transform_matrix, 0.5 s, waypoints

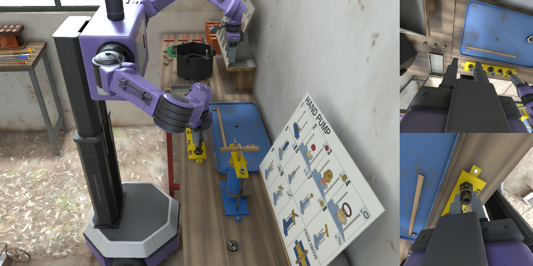R 351 -150 72, 0 -1 -100, -73 -69 1, 23. L 486 186 270, 0 0 -100, 9 -100 0, 36. Base. Camera 338 -1198 931, 1 79 -62, 100 0 2
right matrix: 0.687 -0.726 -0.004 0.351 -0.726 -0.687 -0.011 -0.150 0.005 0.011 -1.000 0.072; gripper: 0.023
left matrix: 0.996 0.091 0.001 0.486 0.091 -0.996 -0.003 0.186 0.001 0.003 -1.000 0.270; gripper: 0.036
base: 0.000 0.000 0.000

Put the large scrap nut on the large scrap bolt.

right matrix: 0.685 -0.729 -0.005 0.351 -0.729 -0.685 -0.010 -0.150 0.004 0.010 -1.000 0.072; gripper: 0.034
left matrix: 0.996 0.090 0.002 0.486 0.090 -0.996 -0.002 0.187 0.001 0.003 -1.000 0.270
